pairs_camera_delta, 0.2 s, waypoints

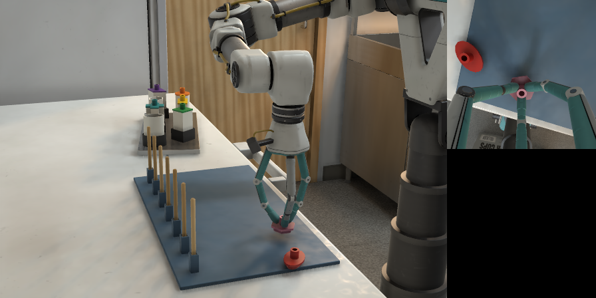R 117 136 1149, -1 94 34, -12 -34 93, 11, tips 0 -11 199, 10 6 199, -11 6 200. Base. Camera 1425, 0 -94 -34

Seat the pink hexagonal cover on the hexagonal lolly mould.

position x=-20 y=-43 z=+30 rotation rx=+0.0 ry=-0.2 rz=-0.2 grip=-11 thumb thumb_x=+0 thumb_y=+6 thumb_z=-2 index index_x=-8 index_y=-5 index_z=-3 middle middle_x=+9 middle_y=-6 middle_z=-3 | base forward=+0 left=+0 turn_left=+0.0
